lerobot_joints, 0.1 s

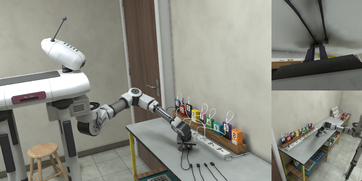R joints -32 101 115 100 -65 -81 57, 821 -19 16, 39 44 -81, -75 66 0, 17. Torso joints 613. Base. Camera 29 -1390 822, 32 91 -26, 93 -35 -10
{"j1.pos": -31.7, "j2.pos": 101.4, "j3.pos": 114.8, "j4.pos": 99.8, "j5.pos": -64.7, "j6.pos": -81.0, "j7.pos": 57.4, "grip.pos": 15, "t1.pos": 612.9, "forward.pos": 0.0, "left.pos": 0.0, "turn_left.pos": 0.0}

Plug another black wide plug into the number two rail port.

{"j1.pos": -31.8, "j2.pos": 101.4, "j3.pos": 114.8, "j4.pos": 99.7, "j5.pos": -64.7, "j6.pos": -80.8, "j7.pos": 57.5, "grip.pos": 0, "t1.pos": 612.6, "forward.pos": 0.1, "left.pos": 0.1, "turn_left.pos": 0.0}
